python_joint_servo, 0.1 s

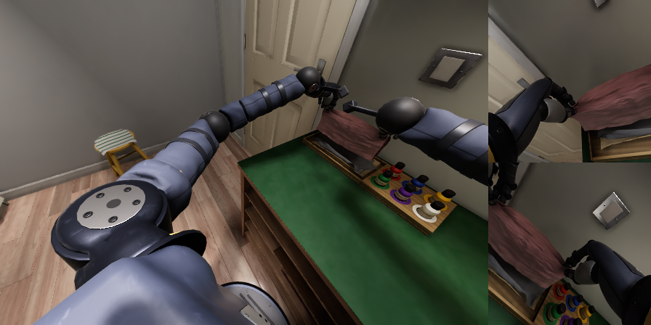R joints 98 8 -95 73 -141 75 -103, 719 8 177, 39 -12 -91, 92 -5 39, 4, tips 14 45 124, 22 58 127, 4 71 124, -12 59 122, -27 62 109. L joints 77 33 -58 69 49 -52 28, 784 211 176, 38 -12 -92, -91 11 -39, 0, tips 15 -41 125, 21 -58 125, 5 -55 127, -13 -49 122, -28 -51 109. Torso joints 575. Base. Camera 110 55 488, 52 47 -72, 67 -74 0
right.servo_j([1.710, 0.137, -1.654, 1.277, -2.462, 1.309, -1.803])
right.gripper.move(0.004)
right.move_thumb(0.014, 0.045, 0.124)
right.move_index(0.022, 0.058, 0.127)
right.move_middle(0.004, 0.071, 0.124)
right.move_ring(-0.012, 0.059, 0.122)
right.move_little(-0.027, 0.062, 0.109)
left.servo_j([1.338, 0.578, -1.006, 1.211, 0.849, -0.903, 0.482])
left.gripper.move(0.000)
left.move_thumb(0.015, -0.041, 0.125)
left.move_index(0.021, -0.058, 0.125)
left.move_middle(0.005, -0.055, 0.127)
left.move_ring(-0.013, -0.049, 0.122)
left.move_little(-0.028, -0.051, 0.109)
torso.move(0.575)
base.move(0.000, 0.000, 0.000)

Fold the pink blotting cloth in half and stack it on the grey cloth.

right.servo_j([1.684, 0.115, -1.706, 1.140, -2.579, 1.183, -1.791])
right.gripper.move(0.000)
right.move_thumb(0.017, 0.059, 0.118)
right.move_index(0.021, 0.046, 0.123)
left.servo_j([1.341, 0.454, -0.992, 0.993, 0.814, -0.705, 0.414])
left.move_thumb(0.016, -0.060, 0.118)
left.move_index(0.020, -0.049, 0.122)
left.move_middle(0.005, -0.047, 0.123)
